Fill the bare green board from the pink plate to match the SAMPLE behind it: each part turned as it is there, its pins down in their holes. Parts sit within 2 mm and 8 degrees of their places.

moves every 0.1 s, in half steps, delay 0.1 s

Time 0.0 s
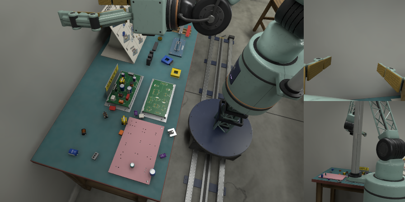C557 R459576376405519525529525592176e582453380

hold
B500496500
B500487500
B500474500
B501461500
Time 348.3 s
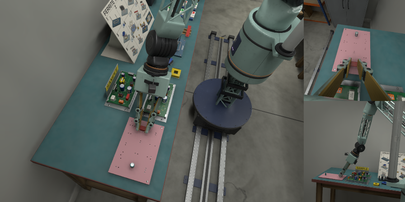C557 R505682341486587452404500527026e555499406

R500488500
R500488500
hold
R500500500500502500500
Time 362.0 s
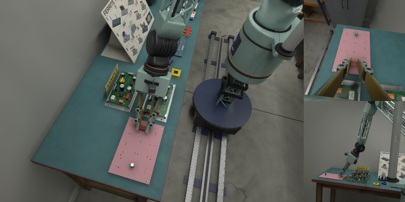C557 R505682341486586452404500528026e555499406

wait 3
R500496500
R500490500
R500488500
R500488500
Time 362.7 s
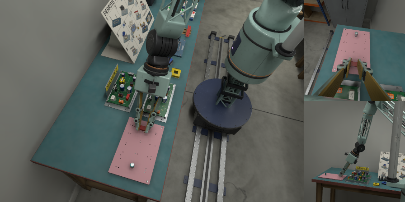C557 R505681341486586452404500528026e556499406

hold
R502498500
R500506500
R500512500
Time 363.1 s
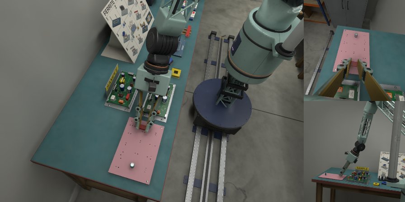C557 R505679341486587452404500528026e556497406

R500512500
R500510500
hold
R500502500
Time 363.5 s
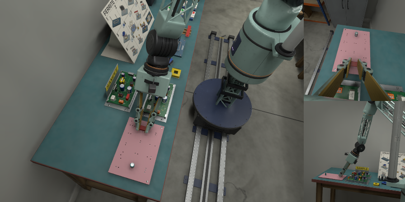C557 R505681341486587452404500528026e555499406

hold
hold
R500500500500500500510
hold
hold
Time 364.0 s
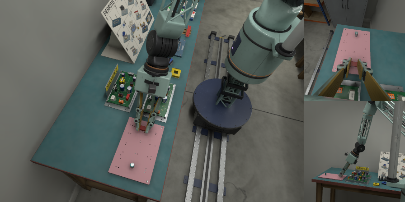C557 R505682341486587452404500528026e555499406

hold
hold
hold
R500494500500500500517
R500486500
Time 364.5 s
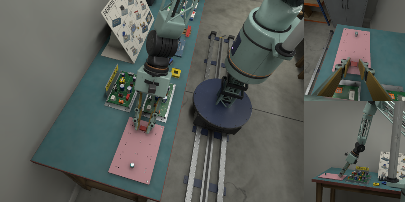C557 R505682341486587452404500528036e555499406

R500480500
R500482500
R500486500
R500490498
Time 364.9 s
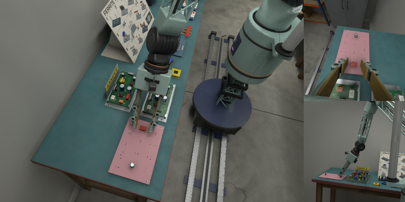C557 R505678341486586452404500528053e557497407

hold
hold
hold
R500508502500500500484
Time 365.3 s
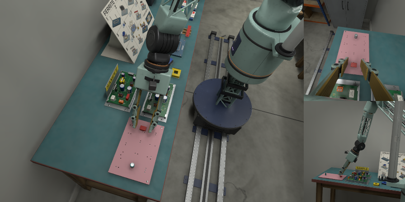C557 R505677341486587452404500528053e557496407

R500516502
R498520500
R500516500
R500512500
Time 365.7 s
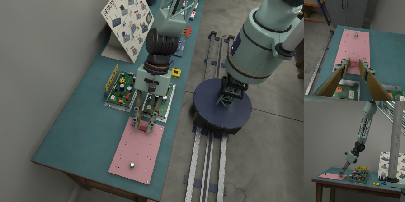C557 R505680341486587452404500528037e556498406

R500508500
R500504500
hold
hold
R500500500500500500463
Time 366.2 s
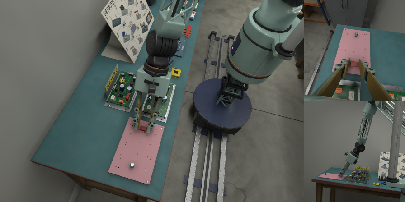C557 R505682341486587452404500528037e555499406

hold
hold
hold
hold
hold
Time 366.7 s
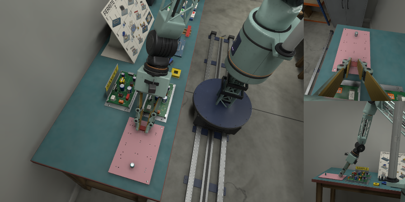C557 R505682341486587452404500528026e555499406

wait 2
R500496500
R500492500
R500490500
R500490500
hold
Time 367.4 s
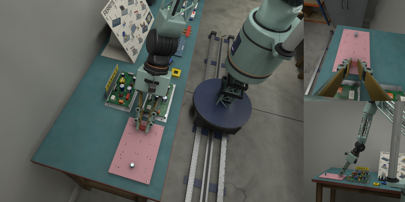C557 R505680341486587452404500528026e556498406

hold
R500504500
R500510500
R500512500
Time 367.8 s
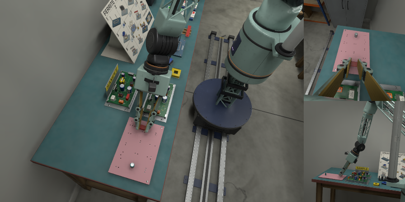C557 R505680341486587452404500528026e556498406

R500510500
hold
hold
hold
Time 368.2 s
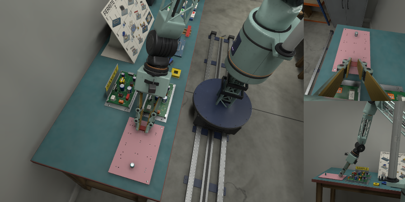C557 R505682341486587452404500528026e555499406

R500500500500500500510
hold
hold
hold
hold
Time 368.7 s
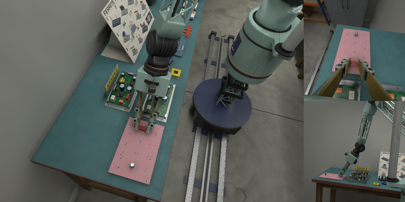C557 R505682341486587452404500528036e555499406

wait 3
R500494500500500500517
R500486500
R500480500
R500480500
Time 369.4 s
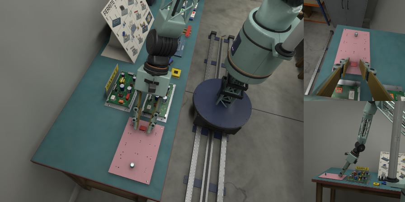C557 R505680341486586452404500528050e556498406

R500486500
R500492500500498500500
hold
R498498500
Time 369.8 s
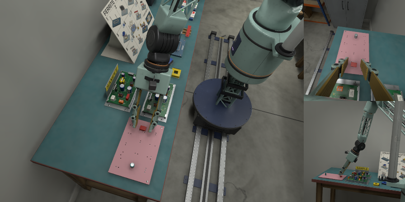C557 R505677341486587452404500527053e557496407

hold
hold
hold
R500510500500500498484
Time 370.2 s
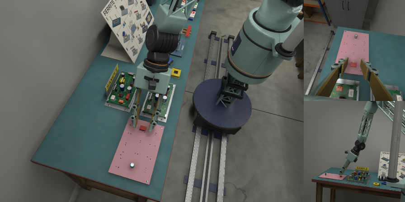C557 R505677341486587452404500527053e557496407

R500518500
R500520500500500500500
R500516500
R500512500
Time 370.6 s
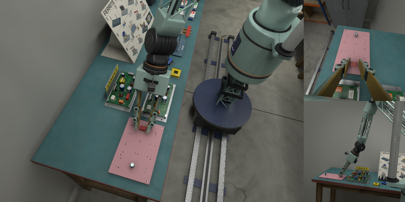C557 R505680341487587452404500527037e556498407

R500510500
hold
R500500500
hold
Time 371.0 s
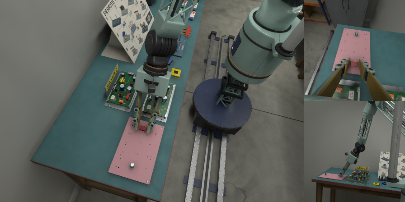C557 R505682341487587452404500527037e555499406

R500500500500500500463
hold
hold
hold
hold
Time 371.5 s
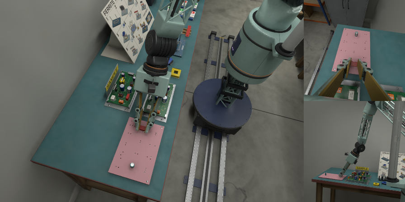C557 R505682341487587452404500527026e555499406

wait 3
R500496500
R500492500
R500488500
R500488500
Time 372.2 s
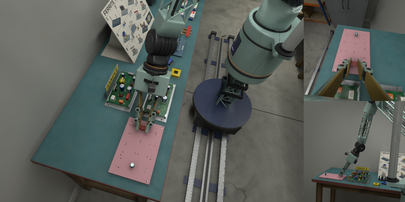C557 R505680341487587452404500527026e555499406

hold
R502500498500502500500
R502508498
R500512500
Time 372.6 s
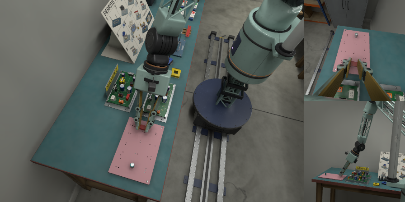C557 R505680341486587452404500528026e556498407

R500510500
R500508500
hold
R500502500
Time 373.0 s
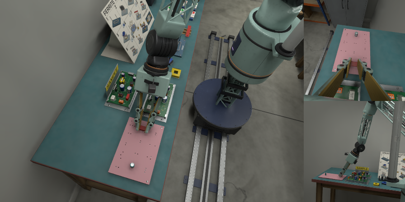C557 R505681341486587452404500528026e555499406

hold
hold
R500500500500500500510
hold
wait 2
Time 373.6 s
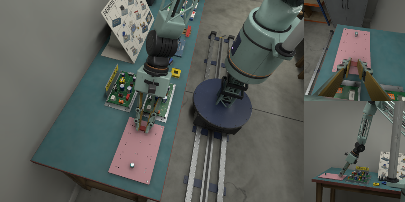C557 R505682341486587452404500528031e555499406

hold
hold
R500494500500500500517
R500486500
R500482500
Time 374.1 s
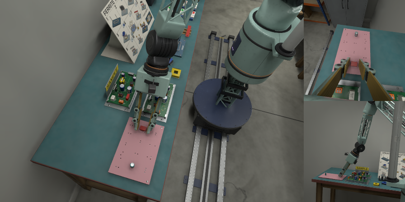C557 R505681341486587452404500528045e555499406

R500482500
R500486498
R500490498
hold
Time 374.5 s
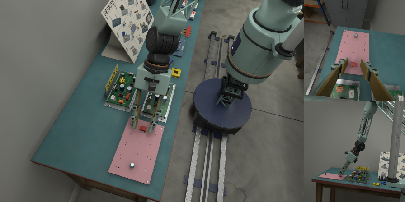C557 R505678341486587452404500528053e557496407

R500498500
R500498500
hold
hold
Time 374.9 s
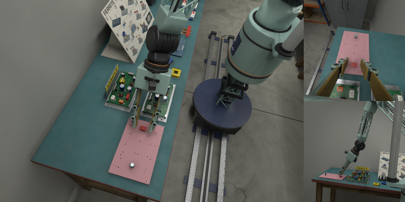C557 R505677341486587452404500528053e557496407

hold
R500508502500500500484
R500516502
R500520500
R500516500
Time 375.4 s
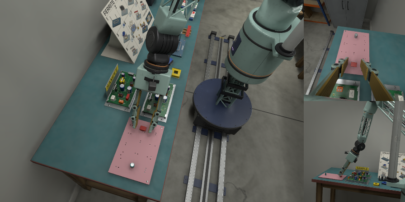C557 R505679341486587452404500528051e557497407

R500514500
R500510500
hold
hold
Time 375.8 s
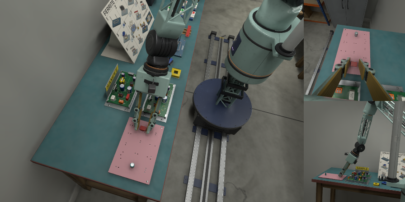C557 R505682341486587452404500528037e555499406

R500500500500500500463
hold
hold
hold
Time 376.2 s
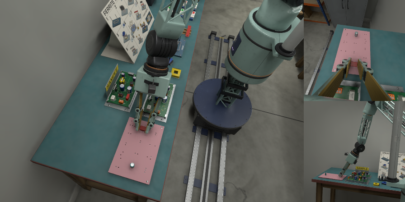C557 R505682341486587452404500528026e555499406

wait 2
R500496500
R500492500
R500490500
R500490500
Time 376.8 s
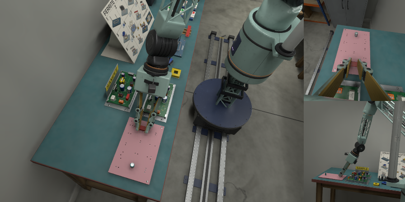C557 R505681341486586452404500528026e556499406

hold
R502496502
R500504500
R500510500
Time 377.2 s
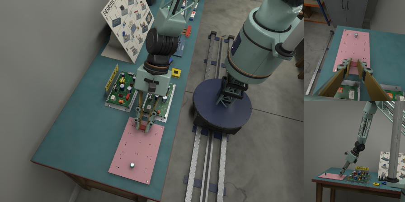C557 R505680341486587452404500528026e556498406

R500514500
R500510500
hold
hold
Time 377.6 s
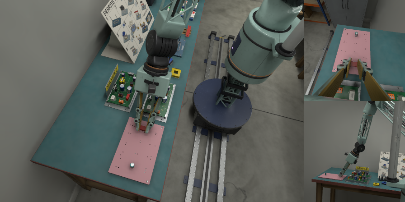C557 R505682341486586452404500528026e555499406

hold
R500500500500500500510
hold
hold
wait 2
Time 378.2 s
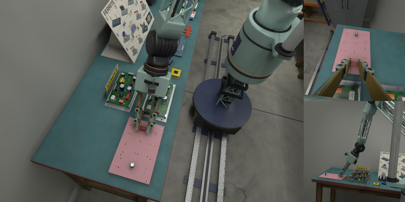C557 R505682341486587452404500528036e555499406

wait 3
R500488500500500500517
R500476500498500500500
R502470504488498498500
R502480508476496496500
